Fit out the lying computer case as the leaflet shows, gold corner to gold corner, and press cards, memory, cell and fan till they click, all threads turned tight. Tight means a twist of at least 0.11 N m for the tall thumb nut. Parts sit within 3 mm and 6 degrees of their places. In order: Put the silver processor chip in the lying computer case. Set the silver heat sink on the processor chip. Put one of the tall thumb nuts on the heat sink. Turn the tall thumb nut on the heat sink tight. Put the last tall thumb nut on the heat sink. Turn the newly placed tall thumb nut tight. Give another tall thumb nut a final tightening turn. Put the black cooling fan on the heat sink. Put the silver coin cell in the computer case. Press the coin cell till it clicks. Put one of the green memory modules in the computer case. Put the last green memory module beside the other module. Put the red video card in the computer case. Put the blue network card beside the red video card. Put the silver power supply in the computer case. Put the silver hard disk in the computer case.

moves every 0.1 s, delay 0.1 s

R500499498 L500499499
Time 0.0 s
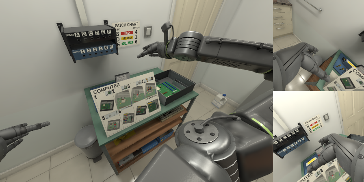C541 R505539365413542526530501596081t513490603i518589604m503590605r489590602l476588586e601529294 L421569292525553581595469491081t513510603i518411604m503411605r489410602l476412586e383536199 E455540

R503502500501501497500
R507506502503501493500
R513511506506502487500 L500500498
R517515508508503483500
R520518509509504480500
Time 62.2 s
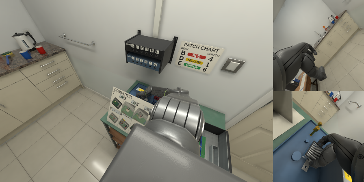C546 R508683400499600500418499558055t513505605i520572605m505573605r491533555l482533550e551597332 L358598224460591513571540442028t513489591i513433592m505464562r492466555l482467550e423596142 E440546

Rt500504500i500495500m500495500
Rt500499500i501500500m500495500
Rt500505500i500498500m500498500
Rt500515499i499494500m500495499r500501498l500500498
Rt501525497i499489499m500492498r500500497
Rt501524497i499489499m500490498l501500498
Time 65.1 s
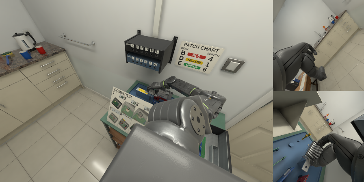C546 R531651396481596520408476529049t513508604i520569605m506569605r492536547l482535543e577586317 L357598224460591513571540442028t513489591i513433592m505464562r492466555l482467550e423596142 E440546

B497502497
B490509487
B480519472
B470529458
B462537447
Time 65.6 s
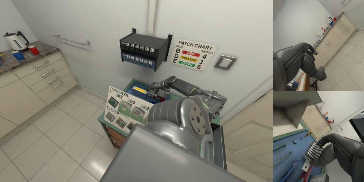C547 R532652395482596520407476529049t513508604i520569605m506569605r492536547l482535543e579586314 L358598223460591513571540442028t513489591i513433592m505464562r492466555l482467550e424595139 E440546

B457542441
B455545437
R498500500 B456544439
B460540444
B466532453
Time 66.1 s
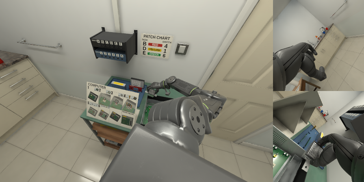C546 R531651397481596520408476529049t513508604i520569605m506569605r492536547l482535543e576586318 L357597224460591514571540442028t513489591i513433592m505464562r492466555l482467550e422596143 E440546

B475524465
Rt503524496 B485514479
hold
hold
hold
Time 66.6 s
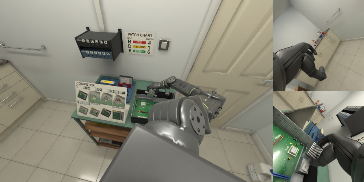C546 R531651397481596521408476529049t514508604i520569605m505569605r492536547l482535543e577586318 L357598225460591514571540442028t513489591i513433592m505464562r492466555l482467550e422596144 E440546

hold
hold
hold
Rt500524496
hold
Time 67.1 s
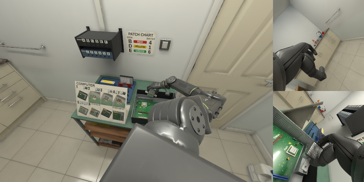C546 R531651396481596520408476529049t514508604i520569605m505569605r492536547l482535543e577586318 L357597224460591514571540442028t513489591i513433592m505464562r492466555l482467550e423596143 E440546

hold
hold
hold
hold
R496506497498498498500
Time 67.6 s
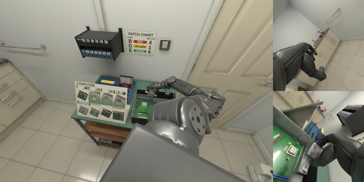C546 R531651396481596520408476529049t513508604i520569605m506569605r492536547l482535543e577586317 L357598224460591513571540442028t513489591i513433592m505464562r492466555l482467550e423596142 E440546

R490515496496497495500
R481526494494494492500
R476533493492493490500
R473535491490491489500
R473533490490492490500
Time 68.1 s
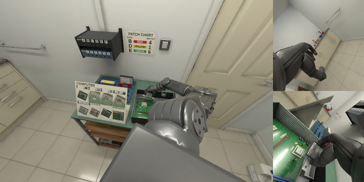C546 R523663394491599510403489523049t513508604i520569605m506569605r492536547l482535543e570588325 L357598224460591513571540442028t513489591i513433592m505464562r492466555l482467550e423596142 E440546

R477527490492493491500
R483520492494495493500
R490511494496497496500
hold
hold
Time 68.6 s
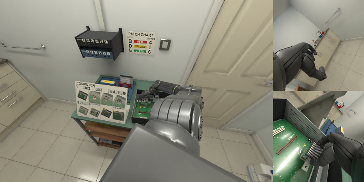C546 R517672391500600500401500517049t513508604i520569605m506569605r492536547l482535543e562590330 L358598224460591513571540442028t513489591i513433592m505464562r492466555l482467550e423596142 E440546

hold
hold
R500500499500499500500
R500502499500498500500
R500504499
R500504499
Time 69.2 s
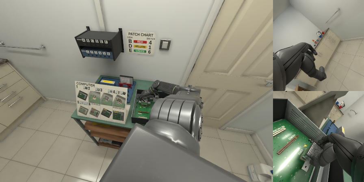C546 R517673391500600500401500515049t513508604i520569605m506569605r492536547l482535543e561591330 L358598224460591513571540442028t513489591i513433592m505464562r492466555l482467550e423596142 E440546

R501504499
R501503499
R501504499
R501504499
R500504499
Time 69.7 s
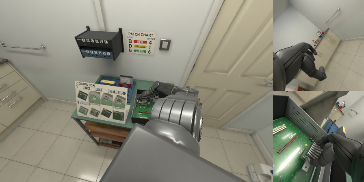C546 R517675391500600500401500515049t513508604i520569605m506569605r492536547l482535543e559593330 L358598224460591513571540442028t513489591i513433592m505464562r492466555l482467550e423596142 E440546

R500504499
R500504499t500524497i500487499m499488498
R500505499
R500505499
R501505499
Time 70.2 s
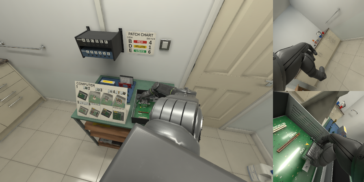C546 R517678391500600500401500515049t512508605i521569606m505569605r492536547l482535543e557595330 L358598224460591513571540442028t513489591i513433592m505464562r492466555l482467550e423596142 E440546

R500504499
Rt503525496i499489498
hold
R501499499
hold
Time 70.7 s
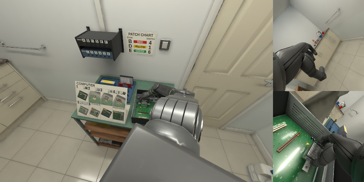C546 R516678391499600500401499515049t512507605i521569605m505569605r492536547l482535543e556596330 L357598224460591514571540442028t513489591i513433592m505464562r492466555l482467550e423596143 E440546

hold
hold
hold
hold
Rt501512499i500494500m499494499
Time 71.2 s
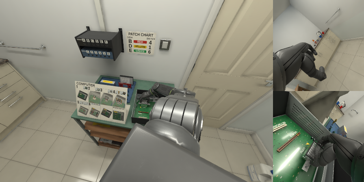C546 R517678391500600500401500515049t513508605i521569605m505569605r492536547l482535543e557595330 L358598224460591514571540442028t513489591i513433592m505464562r492466555l482467550e423596142 E440546

Rt501500500i500500501m500499500
Rt500499500i500501500m500501500
Rt500499500i500501500m500502500
Rt500499500i500502499m500502500
Rt500498500i500503500m500503500
Rt500495500i500506500m500506500r500500502l500500501
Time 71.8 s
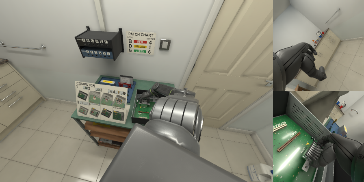C546 R517678391500600500401500515056t513504605i521572605m505572605r492536547l482535543e557595330 L358598224460591514571540442028t513489591i513433592m505464562r492466555l482467550e423596142 E440546

Rt500496500i499505500r500499503l500498505
Rt500499500r500498506l500499503
hold
R501498499r500500503l501499502
R501495499r500500502l501499503
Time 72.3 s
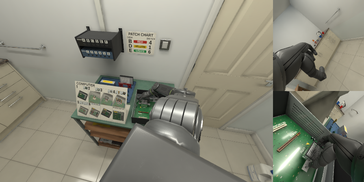C546 R517678391500600500401500515063t513501605i520577605m505577605r492534553l482533547e557595330 L358598224460591513571540442028t513489591i513433592m505464562r492466555l482467550e423596142 E440546

R500488497503500500500
R497480495508502502500r500500502
R494470491514503505500l500500501
R490460487520504510500
R488456486521503512500
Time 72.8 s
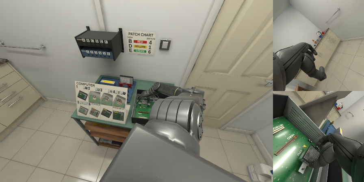C546 R515669389496599514402493517063t513501605i520577605m505577605r492534556l482533550e569590325 L358598224460591513571540442028t513489591i513433592m505464562r492466555l482467550e423596142 E440546

R488458487520502512500
R491468492515501510500
R495482496
hold
hold
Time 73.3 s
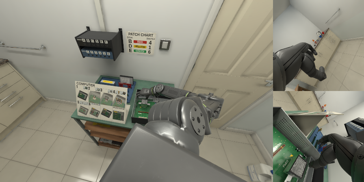C546 R511657387484593533404478516063t513501605i520577605m505577605r492534556l482533550e577589315 L357598224460591514571540442028t513489591i513433592m505464562r492466555l482467550e423596143 E440546

hold
R501499499
B503498503
B510492510
B521484521
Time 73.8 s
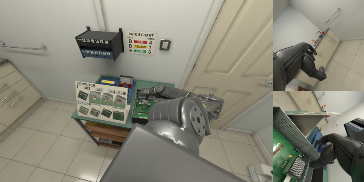C546 R510656387484593533404477516063t513501605i520577605m505577605r492534556l482533550e576589317 L357597225460591514571540442028t513489591i513433592m505464562r492466555l482467550e422596144 E440546

B532476532
B542469541
B549464547
B553462551
B553462551
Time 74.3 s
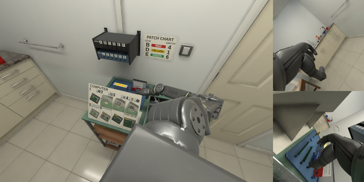C546 R510657387484593533404478516063t513501605i520577605m505577605r492534556l482533550e576589315 L357597224460591513571540442028t513489591i513433592m505464562r492466555l482467550e422596142 E440546

B549464549
B543468543
B536474535
B526481525
B514490515
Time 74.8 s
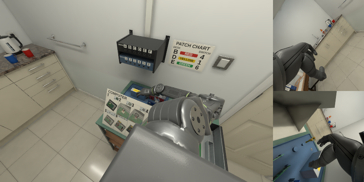C546 R511657386484593533404478516063t513501605i520577605m505577605r492534556l482533550e578589313 L358598223460591513571540442028t513489591i513433592m505464562r492466555l482467550e424596140 E440546

hold
hold
hold
hold
hold
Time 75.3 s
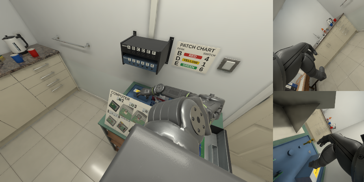C546 R510656387484593533404477516063t513501605i520577605m505577605r492534556l482533550e576589316 L357597225460591514571540442028t513489591i513433592m505464562r492466555l482467550e422596144 E440546

hold
hold
hold
hold
R490507497493501498500t500506500i500493500m500494500
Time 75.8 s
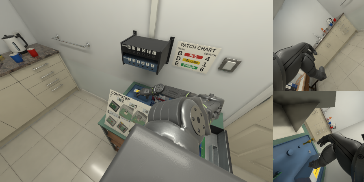C546 R511657387484593533404478516063t513501605i520577605m505577605r492534556l482533550e577589315 L358598224460591514571540442028t513489591i513433592m505464562r492466555l482467550e423596143 E440546

R477517496486503497500t500511500i500488500m500489500
R462526497478507495500t500512500i500487500m500488500
R453529498474511493500t500511500i500489500m500488500
R450526503474517491500t500508500i500495500m500495500
R453518509478522491500t500503500i500497500m500496500
